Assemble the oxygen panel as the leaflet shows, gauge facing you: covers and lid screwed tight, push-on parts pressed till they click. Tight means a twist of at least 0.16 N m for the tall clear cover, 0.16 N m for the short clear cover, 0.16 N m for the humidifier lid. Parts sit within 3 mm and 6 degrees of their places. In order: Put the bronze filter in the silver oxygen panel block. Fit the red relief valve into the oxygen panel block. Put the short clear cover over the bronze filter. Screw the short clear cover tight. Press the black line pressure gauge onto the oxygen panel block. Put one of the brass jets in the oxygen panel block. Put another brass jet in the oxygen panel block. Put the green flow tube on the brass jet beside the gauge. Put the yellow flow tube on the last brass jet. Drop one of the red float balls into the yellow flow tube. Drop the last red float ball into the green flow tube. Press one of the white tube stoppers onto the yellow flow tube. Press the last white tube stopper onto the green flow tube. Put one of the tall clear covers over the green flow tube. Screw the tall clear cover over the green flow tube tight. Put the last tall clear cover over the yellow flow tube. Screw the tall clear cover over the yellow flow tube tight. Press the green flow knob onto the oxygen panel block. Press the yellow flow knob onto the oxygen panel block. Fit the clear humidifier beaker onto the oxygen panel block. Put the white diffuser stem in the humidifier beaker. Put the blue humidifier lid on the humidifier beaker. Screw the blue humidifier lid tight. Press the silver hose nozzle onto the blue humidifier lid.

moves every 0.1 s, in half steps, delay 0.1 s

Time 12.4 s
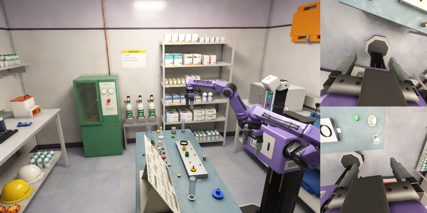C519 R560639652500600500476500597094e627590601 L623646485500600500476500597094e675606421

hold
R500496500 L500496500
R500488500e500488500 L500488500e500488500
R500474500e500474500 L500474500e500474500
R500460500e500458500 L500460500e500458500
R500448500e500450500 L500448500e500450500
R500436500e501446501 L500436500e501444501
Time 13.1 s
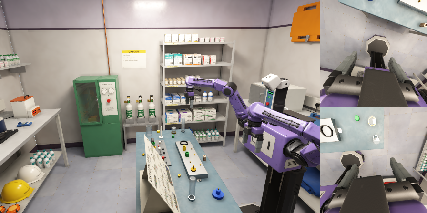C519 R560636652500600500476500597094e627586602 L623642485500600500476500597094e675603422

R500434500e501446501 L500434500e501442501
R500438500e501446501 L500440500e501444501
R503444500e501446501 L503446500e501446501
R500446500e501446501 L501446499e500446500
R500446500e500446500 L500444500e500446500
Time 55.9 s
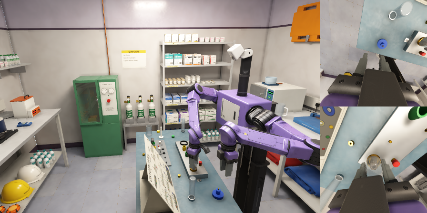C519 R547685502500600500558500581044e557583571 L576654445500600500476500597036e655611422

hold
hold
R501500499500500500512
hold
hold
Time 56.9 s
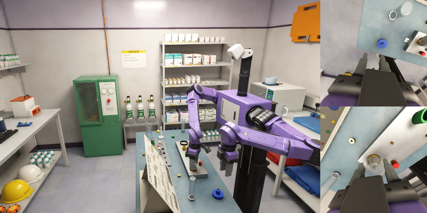C519 R548685501500600500541500591056e556584571 L576654445500600500476500597036e655611422

R499500501500358500500
R499500501500356500500e472542525
R501500501500358500500
R500500500500356500500e479542521
R500500500500358500500e480544523
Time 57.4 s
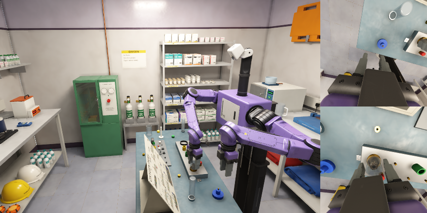C519 R548685502500600500434500576056e549593577 L576654445500600500476500597036e655611422

R500500500500356500500
R499500501500356500500e486542517
R499500501500356500500e489542514
R499500501500356500500
R500500500499358501500e490542513
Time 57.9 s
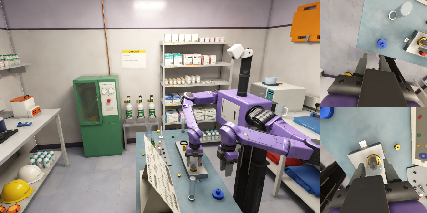C519 R548685502501600500400501491056e546601580 L576654445500600500476500597036e655611422

R500500500499358501500
R500500500499356501500e494542511
R501500501501356501500
R500500500501356501500e499538510
R500500500500356500500
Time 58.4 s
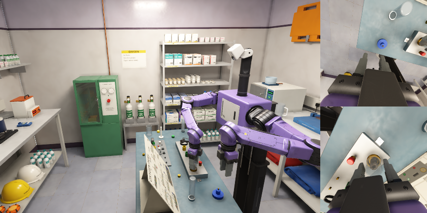C519 R548685502500600500458500409056e545609583 L576654445500600500476500597036e655611422

R500502500500356500500e500538508
R499500501500356500500
R500500503500358500500e501534507
R500500500500382500500
R500500500500426500500
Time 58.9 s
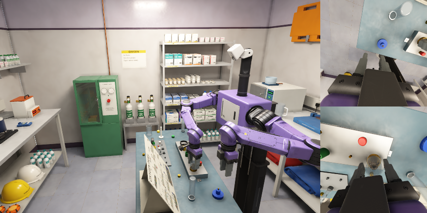C519 R548685502500600500557500418056e545616584 L576654445500600500476500597036e655611422

R500500500
hold
R501500501500500500460
R500500500500500500460
R500500500500500500460
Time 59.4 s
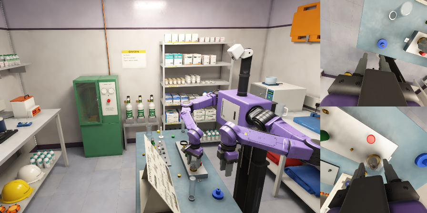C519 R548685502500600500574500432044e545618585 L576654445500600500476500597036e655611422

R500500500500500500490
R500500500500526500490e500498503
R500500500500570500490
R500500500500612500500e499480499
R500500500500636500500
R500500500500642500500e499472496
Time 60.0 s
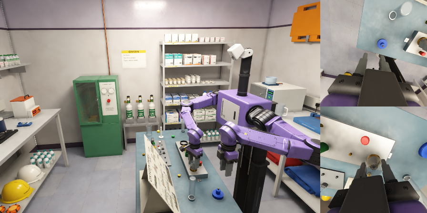C519 R548685502500600500550500413044e545616584 L576654445500600500476500597036e655611422

R500500500499644501500
R500500500499644501500e500470492
R500500500500644500500
R500500500500644500500e503468492
R500500500500644500500
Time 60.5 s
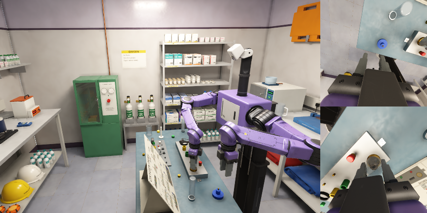C519 R548685502500600500450500413044e545609583 L576654445500600500476500597036e655611422

R500500500500644500500e506464489
R500500500500644500500
R500500500500644500500e509462489
R500500500500642500500
R500500500500642500500e511464486
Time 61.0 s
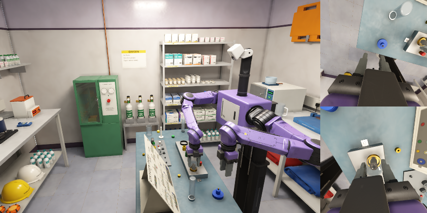C519 R548685502500600500400500500044e546601580 L576654445500600500476500597036e655611422

R500500500500644500500
R500500500500644500500e517460483
R500500500500644500500e520460480
R500500500500644500500
R500500500500644500500e524462479
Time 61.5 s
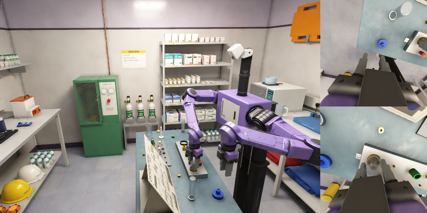C519 R548685502500600500449500586044e549593577 L576654445500600500476500597036e655611422

R503500500500644500500
R503500500500644500500e528464475
R501500499500618500500
R501500499500574500500
hold
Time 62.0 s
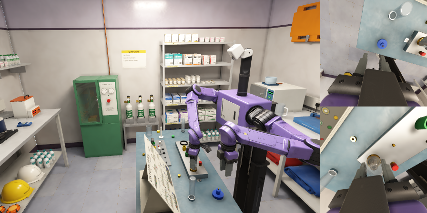C519 R547685502500600500547500588044e555585572 L576654445500600500476500597036e655611422

hold
hold
hold
R501500499500500500512
hold
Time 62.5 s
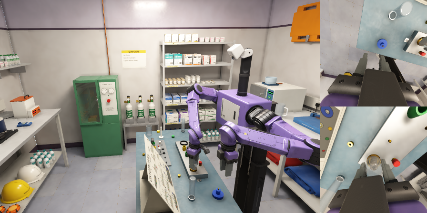C519 R547685502500600500559500581045e556584571 L576654445500600500476500597036e655611422

hold
hold
R500498503500474500500
R500498503500430500500e482518515
R500500503500388500500
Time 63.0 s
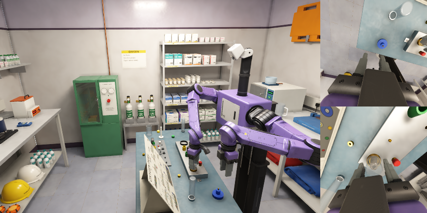C519 R548685501500600500554500584056e555584571 L576654445500600500476500597036e655611422

R499500501500364500500e469540525
R499500501500358500500
R500500500500356500500e473544524
R500500500500356500500
R500500500500356500500e479546518
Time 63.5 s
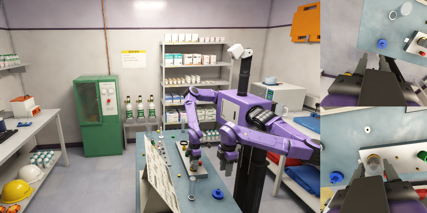C519 R548685502500600500471500596056e551590576 L576654445500600500476500597036e655611422

R499500501500358500500
R499500501500358500500e483544520
R500500500500356500500
R500500500500356500500e489544514
R500500500499356501500
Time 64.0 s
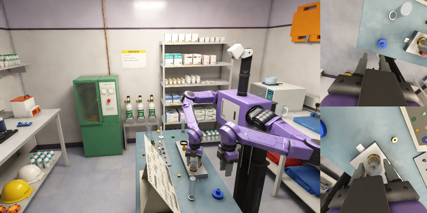C519 R548685502500600500401500512056e546601580 L576654445500600500476500597036e655611422

R500500500499356501500e490542516
R500500500499356501500
R499502501501358501500e496542513
R500500500501358501500
R500500500501358501500e499540513
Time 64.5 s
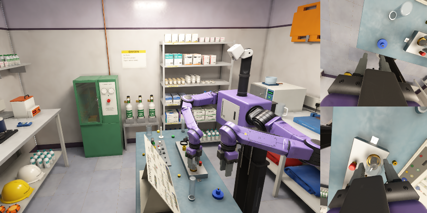C519 R548685502500600500432500427056e545608583 L576654445500600500476500597036e655612422

R500500500500356500500
R499502501500356500500e500538508
R499500501500356500500
R500500500500356500500e503534509
R500500500500382500500
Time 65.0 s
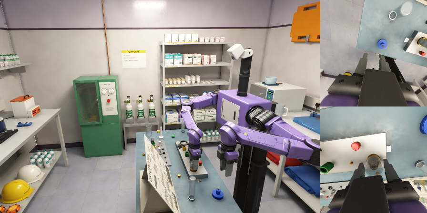C519 R547685502500600500538500408056e545616584 L576654445500600500476500597036e655611422

R501500501500426500500
hold
R500500500
R500500500500498500460
R500500500500500500460
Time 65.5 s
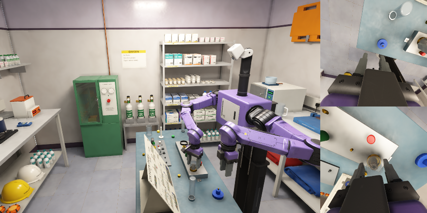C519 R548685502500600500574500432056e545618585 L576654445500600500476500597036e655611422

R500500500500500500460
R500500500500500500490
R500500500500526500490
R500500500500570500490e499488499
R500500500500612500500
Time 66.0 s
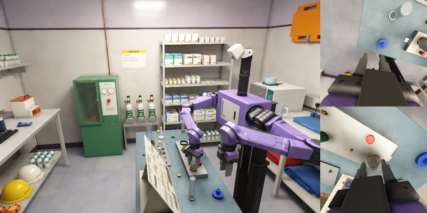C519 R548685502500600500569500428044e545618585 L576654445500600500476500597036e655611422

R500500500500636500500e497474500
R500500500500642500500
R500500500500644500500e500470492
R500500500500644500500
R500500500500644500500e501468493
